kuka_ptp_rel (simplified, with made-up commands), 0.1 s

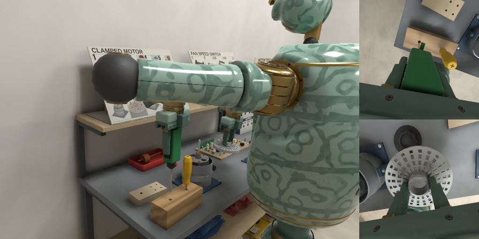R joints 64 47 -77 123 98 -108 -72, 378 -176 149, 7 4 -100, -1 -100 -4, 36. L joints 103 65 -103 138 121 -102 113, 317 248 250, -1 1 -100, 14 -99 -1, 43. Torso joints 392. Base. Camera -194 779 548, 65 -71 -27, -73 -68 5

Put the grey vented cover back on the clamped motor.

R: PTP_REL {A1 2.47, A2 -2.60, A3 -0.40, A4 -0.01, A5 1.99, A6 -1.43, A7 3.02}
R: GRIP(25.8)
L: GRIP(33.1)
